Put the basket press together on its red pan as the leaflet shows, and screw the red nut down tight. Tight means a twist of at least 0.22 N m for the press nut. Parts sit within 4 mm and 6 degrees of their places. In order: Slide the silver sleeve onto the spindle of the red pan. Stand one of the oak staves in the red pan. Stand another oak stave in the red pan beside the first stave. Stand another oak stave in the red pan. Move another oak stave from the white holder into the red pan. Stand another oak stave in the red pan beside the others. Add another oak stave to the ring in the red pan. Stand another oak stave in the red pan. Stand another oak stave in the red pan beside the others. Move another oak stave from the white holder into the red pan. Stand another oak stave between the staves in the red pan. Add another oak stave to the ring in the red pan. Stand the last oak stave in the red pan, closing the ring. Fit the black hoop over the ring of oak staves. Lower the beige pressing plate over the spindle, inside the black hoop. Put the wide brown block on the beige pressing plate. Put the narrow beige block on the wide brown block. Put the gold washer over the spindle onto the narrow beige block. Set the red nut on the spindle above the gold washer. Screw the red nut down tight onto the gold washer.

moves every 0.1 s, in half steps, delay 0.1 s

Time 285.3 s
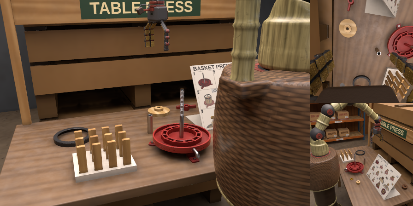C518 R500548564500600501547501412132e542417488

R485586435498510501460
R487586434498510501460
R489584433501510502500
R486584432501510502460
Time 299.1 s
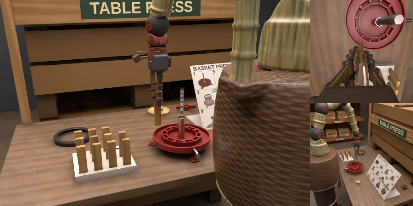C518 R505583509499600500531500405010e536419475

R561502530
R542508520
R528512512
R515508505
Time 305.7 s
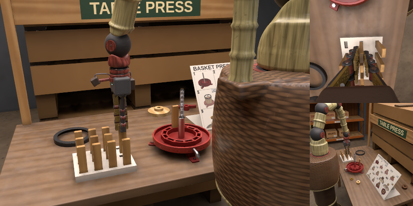C518 R470590475499600501534501406010e512423454

R560440553499476498500
R576470564499472498500
R582490570501470497500
R584504569501470497500
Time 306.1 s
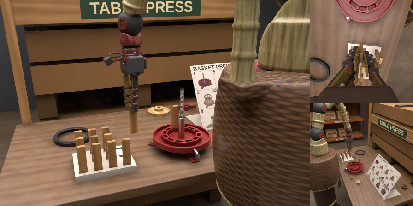C518 R483579487499600499551500414010e524417460

R584506569502470499500
R583506568502470499500
R582506566502474499500
R570508557502480499500
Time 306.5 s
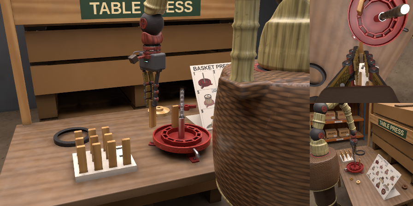C518 R499581501499600499568500427010e533417470

R556510546502486499500
R539514531
R524516518
R512510509502498499500
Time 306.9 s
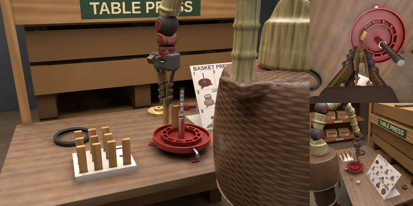C518 R510584510500600499574500432010e537420476

hold
R503496498
hold
hold
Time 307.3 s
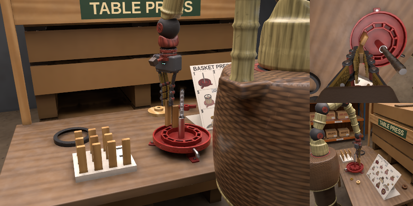C518 R510585511500600500574500433010e537420476

hold
R503508501
R503518501499500498500
R503520498
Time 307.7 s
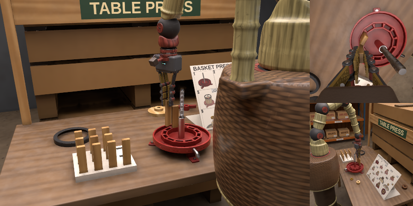C518 R511587511500600500574500433010e536422477

R502514499
R502514499
R503516498
R503514498
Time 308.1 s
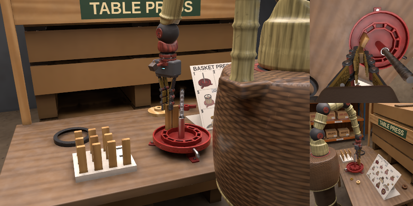C518 R510591511501600499574499433010e534425479

R503508498
R503504498
hold
hold
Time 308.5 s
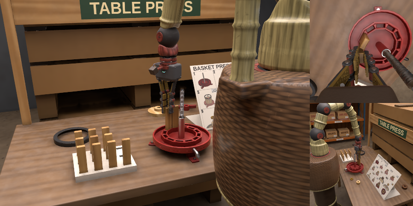C518 R511593511501600500574499433010e534426480

hold
R502496499500500500520
hold
hold
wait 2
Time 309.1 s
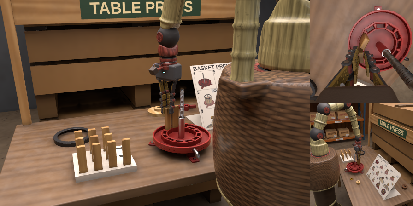C518 R511593511501600500574499433020e534426480

hold
R503496498
hold
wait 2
R501472497
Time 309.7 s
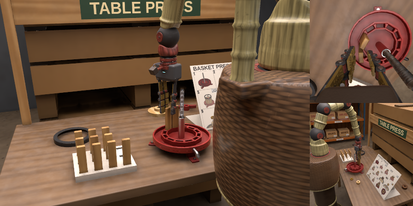C518 R511593511501600499574499433030e534426480

R499448494500502500500
R484428477500506500500
R471430454500512500500
R455454434500518500500
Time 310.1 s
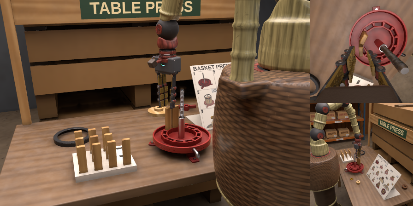C518 R508583508501600500572499431030e536416471

R445484421500522500500
R439508415498526501500
R439516415498528501500
R441518414498530501500
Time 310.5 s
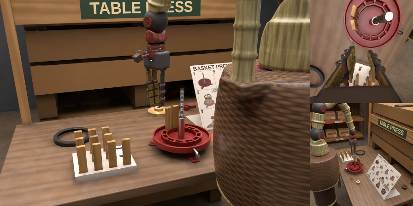C518 R496580492501600500559500420030e527416461

R441518414499530503500
R441518414499528503500
R443520413499526503500
R445520421499522503500
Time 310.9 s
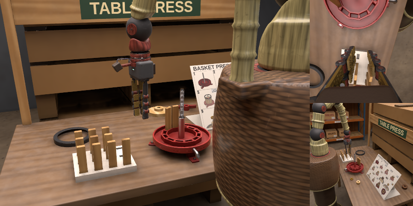C518 R484584474501600501542500409030e517419451

R451522431498516504500
R467522450497510502500
R482522469498506501500
R492512486
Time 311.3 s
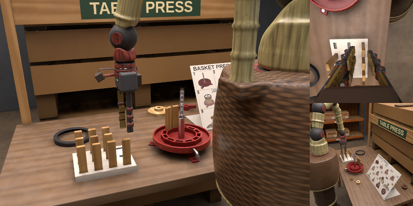C518 R474589461501600500532500405030e510423446

hold
hold
hold
R501512497
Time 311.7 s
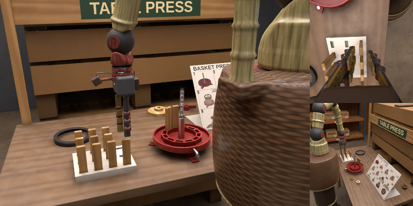C518 R474591460500600500531500405030e510424445

R501528497
R502538499
R501538502500500500470
R504532500
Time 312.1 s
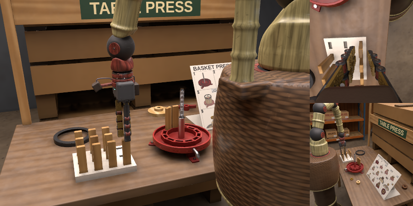C518 R473597460501600500531500405030e506430447

R503522498
R503510498
hold
hold
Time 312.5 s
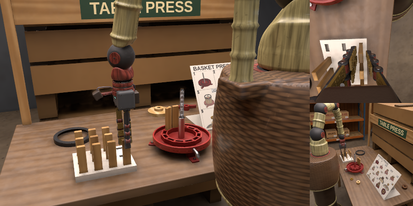C518 R474602460501600500531500405015e505433448

hold
hold
hold
R503470501
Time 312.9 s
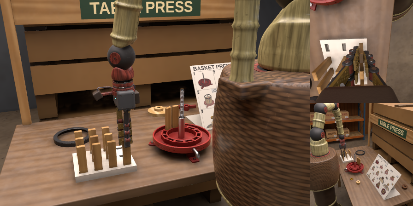C518 R474602460501600500531500405010e505433448

R507442505501498502500
R521418525501482502500
R540418546500464500500
R556438569499446498500
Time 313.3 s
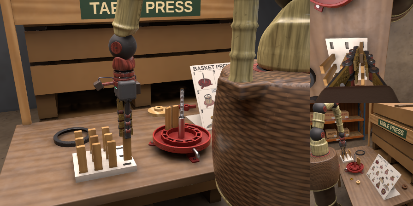C518 R476590464499600501539501408010e514421448

R569466583501436497500
R573484590501428497500
R573490590501426497500
R574494589502428499500
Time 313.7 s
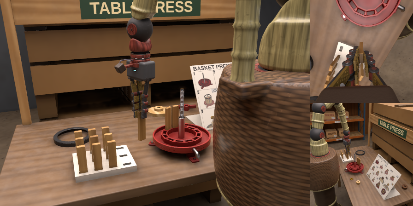C518 R490583481499600499577500436010e525417459

R572494585502436499500
R563498572503450498500
R548502560503466498500
R536508542502480499500
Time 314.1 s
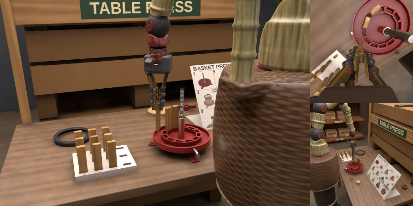C518 R503583498499600499596500473010e533417469

R522512526502490499500
R511510512
hold
R504496500
